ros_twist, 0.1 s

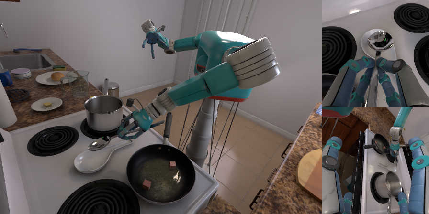R 393 -50 344, -33 86 -39, 93 36 2, 126, tips 0 -73 123, 72 0 123, 0 72 123, -72 0 123. L 458 498 133, 72 29 -63, 68 -50 54, 6, tips 0 12 124, 10 0 123, 0 -8 123, -6 0 122. Camera 334 965 551, -1 -86 -52, -99 -5 10

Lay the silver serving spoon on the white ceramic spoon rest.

right_twist: {linear: {x: 0.000, y: 0.000, z: 0.000}, angular: {x: 0.00, y: 0.00, z: 0.00}}
right_gripper: {position: 0.126}
right_thumb: {thumb_x: 0.000, thumb_y: 0.000, thumb_z: 0.000}
right_index: {index_x: 0.000, index_y: 0.000, index_z: 0.000}
right_middle: {middle_x: 0.000, middle_y: 0.000, middle_z: 0.000}
right_ring: {ring_x: 0.000, ring_y: 0.000, ring_z: 0.000}
left_twist: {linear: {x: 0.064, y: -0.030, z: -0.017}, angular: {x: 0.02, y: 0.02, z: 0.69}}
left_gripper: {position: 0.000}
left_thumb: {thumb_x: 0.000, thumb_y: 0.000, thumb_z: 0.000}
left_index: {index_x: 0.000, index_y: 0.000, index_z: 0.000}
left_middle: {middle_x: 0.000, middle_y: 0.000, middle_z: 0.000}
left_ring: {ring_x: 0.000, ring_y: 0.000, ring_z: 0.000}
